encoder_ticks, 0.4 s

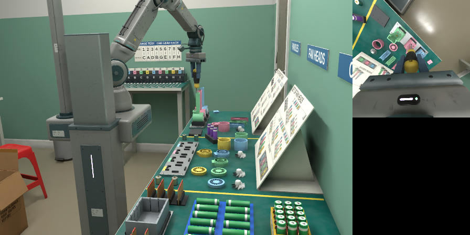R joints 55 30 28 97 -16 57 -159, 488 -291 1057, -1 1 -100, 68 74 0, 31. Torso joints 582. Base. Camera -1285 -549 1285, 95 20 -24, 20 -98 -4
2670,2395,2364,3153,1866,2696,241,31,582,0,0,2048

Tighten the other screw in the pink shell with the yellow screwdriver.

2576,2380,2237,3152,1945,2677,730,0,582,0,0,2048
